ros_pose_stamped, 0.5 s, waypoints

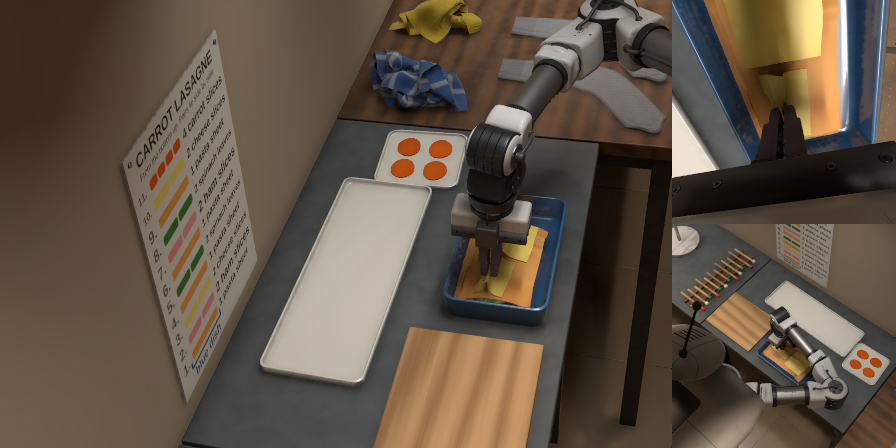R 617 80 851, 2 -1 -100, -100 0 -2, 4. Base. Camera 403 1284 1980, 27 -72 -64, -96 -28 -9
pose: {position: {x: 0.6165, y: 0.0800, z: 0.8506}, orientation: {x: -0.708, y: 0.706, z: -0.010, w: 0.002}}
gripper: {position: 0.0037}
base: {forward: 0.0000, left: 0.0000, turn_left: 0.000}

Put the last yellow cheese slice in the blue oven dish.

pose: {position: {x: 0.6097, y: 0.0804, z: 0.8319}, orientation: {x: -0.705, y: 0.709, z: -0.014, w: 0.001}}
gripper: {position: 0.0417}
base: {forward: -0.0003, left: 0.0002, turn_left: 0.000}
